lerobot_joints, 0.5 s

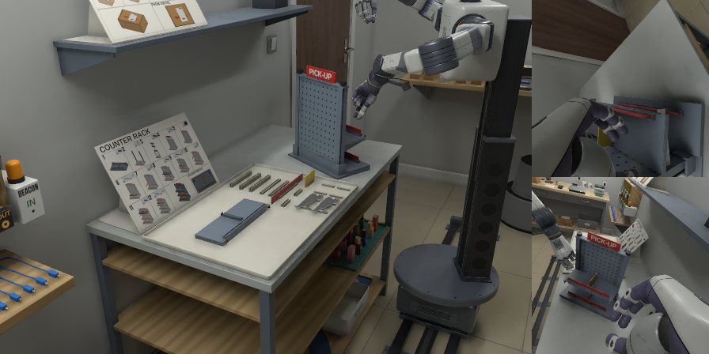R joints 95 91 -67 110 134 -81 -9, 380 -331 518, -22 35 -91, 73 68 9, 13, tips 15 33 124, 24 61 125, 7 61 125, -10 40 66, -22 39 59. L joints 88 62 -109 132 56 -44 -19, 438 169 229, 45 20 -87, -2 98 21, 42, tips 15 -18 125, 24 -75 125, 7 -75 126, -10 -40 66, -21 -39 59. Torso joints 828. Base. Camera 552 2040 791, 12 -91 -40, -99 -12 -2
{"right_j1.pos": 94.5, "right_j2.pos": 90.9, "right_j3.pos": -66.8, "right_j4.pos": 109.8, "right_j5.pos": 133.6, "right_j6.pos": -81.3, "right_j7.pos": -9.4, "right_grip.pos": 14, "right_thumb_x.pos": 15.0, "right_thumb_y.pos": 32.9, "right_thumb_z.pos": 124.2, "right_index_x.pos": 23.6, "right_index_y.pos": 61.1, "right_index_z.pos": 124.8, "right_middle_x.pos": 6.8, "right_middle_y.pos": 60.8, "right_middle_z.pos": 125.2, "right_ring_x.pos": -9.8, "right_ring_y.pos": 39.9, "right_ring_z.pos": 65.7, "right_little_x.pos": -21.6, "right_little_y.pos": 39.3, "right_little_z.pos": 59.5, "left_j1.pos": 87.9, "left_j2.pos": 62.2, "left_j3.pos": -109.5, "left_j4.pos": 131.6, "left_j5.pos": 56.0, "left_j6.pos": -43.7, "left_j7.pos": -18.8, "left_grip.pos": 44, "left_thumb_x.pos": 14.7, "left_thumb_y.pos": -18.1, "left_thumb_z.pos": 124.7, "left_index_x.pos": 24.0, "left_index_y.pos": -75.4, "left_index_z.pos": 125.4, "left_middle_x.pos": 6.5, "left_middle_y.pos": -75.5, "left_middle_z.pos": 125.6, "left_ring_x.pos": -9.8, "left_ring_y.pos": -40.3, "left_ring_z.pos": 65.7, "left_little_x.pos": -21.0, "left_little_y.pos": -39.0, "left_little_z.pos": 59.5, "t1.pos": 827.8, "forward.pos": 0.0, "left.pos": 0.0, "turn_left.pos": 0.0}

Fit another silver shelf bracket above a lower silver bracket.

{"right_j1.pos": 94.5, "right_j2.pos": 90.9, "right_j3.pos": -66.8, "right_j4.pos": 109.8, "right_j5.pos": 133.5, "right_j6.pos": -81.4, "right_j7.pos": -9.4, "right_grip.pos": 14, "right_thumb_x.pos": 14.6, "right_thumb_y.pos": 32.2, "right_thumb_z.pos": 124.3, "right_index_x.pos": 23.5, "right_index_y.pos": 61.0, "right_index_z.pos": 124.8, "right_middle_x.pos": 6.8, "right_middle_y.pos": 61.1, "right_middle_z.pos": 125.2, "right_ring_x.pos": -9.9, "right_ring_y.pos": 39.9, "right_ring_z.pos": 65.8, "right_little_x.pos": -21.0, "right_little_y.pos": 38.7, "right_little_z.pos": 58.6, "left_j1.pos": 91.4, "left_j2.pos": 73.0, "left_j3.pos": -116.6, "left_j4.pos": 126.7, "left_j5.pos": 87.7, "left_j6.pos": -45.6, "left_j7.pos": -69.8, "left_grip.pos": 44, "left_thumb_x.pos": 14.8, "left_thumb_y.pos": -18.0, "left_thumb_z.pos": 124.7, "left_index_x.pos": 24.0, "left_index_y.pos": -75.5, "left_index_z.pos": 125.7, "left_middle_x.pos": 6.8, "left_middle_y.pos": -76.2, "left_middle_z.pos": 125.7, "left_ring_x.pos": -9.8, "left_ring_y.pos": -40.4, "left_ring_z.pos": 65.5, "left_little_x.pos": -20.7, "left_little_y.pos": -39.0, "left_little_z.pos": 59.5, "t1.pos": 827.7, "forward.pos": 0.0, "left.pos": 0.0, "turn_left.pos": 0.0}
